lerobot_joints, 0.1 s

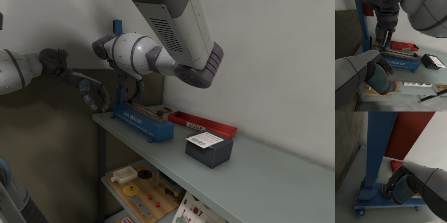R joints 71 -10 -92 94 29 -115 118, 466 315 118, 0 0 -100, 92 -39 0, 15, tips 21 39 153, 34 75 154, 9 74 154. L joints -32 15 30 140 66 -66 18, 293 272 107, 6 -71 -70, -98 -19 11, 30, tips 21 -33 153, 30 -83 155, 6 -83 155. Torso joints 554. Base. Camera -27 -439 334, 68 68 -29, 72 -68 10
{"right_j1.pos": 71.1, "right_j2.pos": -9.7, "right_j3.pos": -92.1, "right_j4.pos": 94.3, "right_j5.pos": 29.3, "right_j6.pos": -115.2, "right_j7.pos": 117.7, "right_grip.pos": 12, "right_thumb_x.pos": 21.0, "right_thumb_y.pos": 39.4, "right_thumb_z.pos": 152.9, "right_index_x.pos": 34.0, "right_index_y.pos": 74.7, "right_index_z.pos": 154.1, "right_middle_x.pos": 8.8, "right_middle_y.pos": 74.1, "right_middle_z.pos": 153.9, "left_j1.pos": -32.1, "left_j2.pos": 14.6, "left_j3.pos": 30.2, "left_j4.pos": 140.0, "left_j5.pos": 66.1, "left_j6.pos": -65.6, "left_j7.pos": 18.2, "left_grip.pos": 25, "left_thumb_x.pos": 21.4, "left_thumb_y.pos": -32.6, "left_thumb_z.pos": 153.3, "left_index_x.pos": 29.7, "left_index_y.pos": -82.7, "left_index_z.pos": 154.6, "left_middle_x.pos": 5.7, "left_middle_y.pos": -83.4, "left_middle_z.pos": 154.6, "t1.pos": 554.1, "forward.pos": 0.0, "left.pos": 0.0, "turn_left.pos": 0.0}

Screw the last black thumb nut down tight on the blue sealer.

{"right_j1.pos": 71.2, "right_j2.pos": -9.7, "right_j3.pos": -92.1, "right_j4.pos": 94.2, "right_j5.pos": 29.3, "right_j6.pos": -115.2, "right_j7.pos": 117.6, "right_grip.pos": 2, "right_thumb_x.pos": 21.0, "right_thumb_y.pos": 41.3, "right_thumb_z.pos": 152.4, "right_index_x.pos": 34.0, "right_index_y.pos": 74.2, "right_index_z.pos": 153.6, "right_middle_x.pos": 8.8, "right_middle_y.pos": 73.6, "right_middle_z.pos": 153.4, "left_j1.pos": -32.0, "left_j2.pos": 14.6, "left_j3.pos": 30.1, "left_j4.pos": 140.0, "left_j5.pos": 66.1, "left_j6.pos": -65.6, "left_j7.pos": 18.3, "left_grip.pos": 26, "left_thumb_x.pos": 21.6, "left_thumb_y.pos": -32.7, "left_thumb_z.pos": 153.4, "left_index_x.pos": 29.7, "left_index_y.pos": -83.0, "left_index_z.pos": 154.6, "left_middle_x.pos": 5.7, "left_middle_y.pos": -83.4, "left_middle_z.pos": 154.7, "t1.pos": 554.1, "forward.pos": 0.1, "left.pos": -0.1, "turn_left.pos": 0.0}
